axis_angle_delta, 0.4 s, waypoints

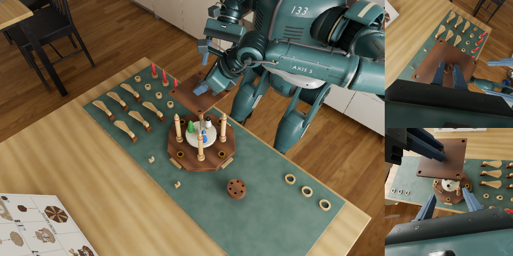R 369 -34 269, 61 22 -76, 35 -94 0, 65. L 477 10 280, 21 -58 -78, -94 -35 0, 21. Base. Camera 864 421 833, -39 -46 -79, -72 69 -5

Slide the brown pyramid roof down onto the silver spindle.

right position: 0.0 0.0 0.0
left position: 0.2 0.0 -4.3; gripper: 0.0
